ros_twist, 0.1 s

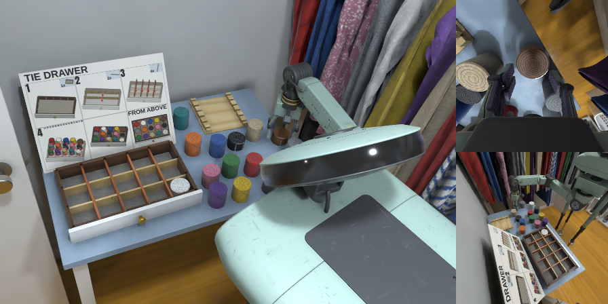R 590 -436 52, 0 0 -100, -75 -66 0, 65. Base. Camera -74 469 1056, 49 -50 -72, -61 -78 12

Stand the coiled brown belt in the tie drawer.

twist: {linear: {x: 0.000, y: 0.000, z: 0.000}, angular: {x: 0.00, y: 0.00, z: 0.00}}
gripper: {position: 0.047}
cmd_vel: {linear: {x: 0.000, y: 0.000}, angular: {z: 0.00}}
